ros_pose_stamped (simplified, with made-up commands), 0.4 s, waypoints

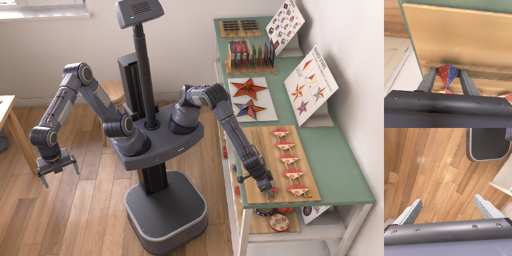R 284 -516 291, 0 0 -100, 0 100 0, 110. L 612 279 25, 22 39 -89, -87 49 0, 50. Base. Camera 1306 -501 1355, -64 36 -68, 51 86 -3
right_pose: {position: {x: 0.2839, y: -0.5161, z: 0.2914}, orientation: {x: 0.000, y: -1.000, z: -0.001, w: 0.001}}
right_gripper: {position: 0.1100}
left_pose: {position: {x: 0.6124, y: 0.2791, z: 0.0251}, orientation: {x: -0.493, y: 0.838, z: 0.117, w: 0.200}}
left_gripper: {position: 0.0495}
base: {forward: 0.0000, left: 0.0000, turn_left: 0.000}

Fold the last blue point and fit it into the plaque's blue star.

right_pose: {position: {x: 0.2836, y: -0.5161, z: 0.2915}, orientation: {x: 0.000, y: -1.000, z: 0.000, w: 0.001}}
left_pose: {position: {x: 0.6120, y: 0.2786, z: 0.0366}, orientation: {x: -0.493, y: 0.838, z: 0.117, w: 0.201}}
left_gripper: {position: 0.0395}
base: {forward: 0.0000, left: -0.0001, turn_left: 0.000}
